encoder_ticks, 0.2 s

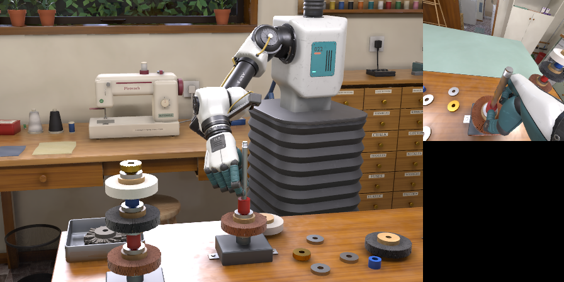R joints 31 42 86 42 -73 34, 580 -470 144, 20 36 -91, 88 -48 0, 21, tips 17 22 107, 17 72 108, 6 43 74, -10 42 63, -21 39 58. Torso joints 358. Base. Camera 1610 -899 551, -92 31 -25, 32 95 0
2398,2524,3027,2530,1221,2436,21,17,22,107,17,72,108,6,43,74,-10,42,63,-21,39,58,358,0,0,2048

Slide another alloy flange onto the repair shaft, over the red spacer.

2449,2541,3049,2541,1154,2450,21,17,22,106,16,72,108,6,44,73,-10,42,65,-21,38,58,358,0,0,2048
